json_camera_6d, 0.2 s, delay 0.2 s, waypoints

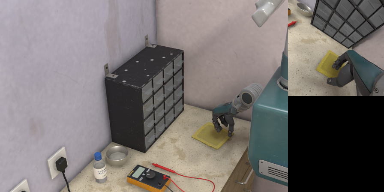R 303 131 1587, 4 84 54, -76 -33 57, 33, tips 19 6 125, 21 54 125, 4 55 125, -11 40 108, -22 43 106. Camera 1025, -5 -85 -53
{"arm": {"position": [0.303, 0.131, 1.587], "rotation": [-0.653, 0.428, -0.624, -0.756, -0.329, 0.566], "gripper": 0.033, "thumb": [0.019, 0.006, 0.125], "index": [0.021, 0.054, 0.125], "middle": [0.004, 0.055, 0.125], "ring": [-0.011, 0.040, 0.108], "little": [-0.022, 0.043, 0.106]}}

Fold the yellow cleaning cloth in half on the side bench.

{"arm": {"position": [0.310, 0.163, 1.620], "rotation": [-0.651, 0.436, -0.621, -0.758, -0.332, 0.561], "gripper": 0.034, "thumb": [0.018, 0.006, 0.125], "index": [0.021, 0.054, 0.125], "middle": [0.004, 0.055, 0.125], "ring": [-0.008, 0.026, 0.091], "little": [-0.017, 0.034, 0.098]}}
